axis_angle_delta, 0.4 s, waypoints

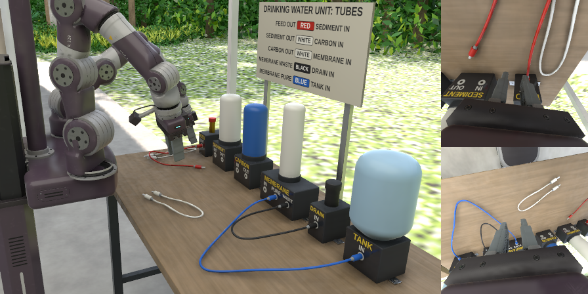R 270 -276 254, 22 20 -96, -4 98 20, 28. L 562 290 91, 29 -6 -96, 20 98 0, 28. Base. Camera -117 -1291 636, 43 84 -32, 89 -45 2

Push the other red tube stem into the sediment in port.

right position: 0.1 0.0 0.0
left position: -2.4 -9.3 -3.2; rotation: 0.01 0.03 -1.00 29.0
base: 0.0 0.0 0.0
